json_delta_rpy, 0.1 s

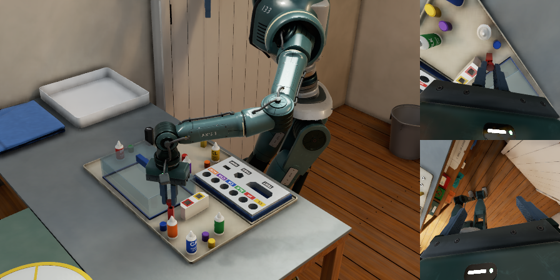R 306 -294 350, 0 0 -100, 0 -100 0, 110. L 432 570 82, 0 0 -100, 96 -26 0, 16. Base. Camera 353 1710 985, -2 -85 -53, -100 3 0

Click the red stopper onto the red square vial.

{"left": {"position": {"x": -0.6, "y": -0.2, "z": -1.2}, "rotation": {"roll": 0.0, "pitch": -0.3, "yaw": 0.0}, "grip": 0.00}}
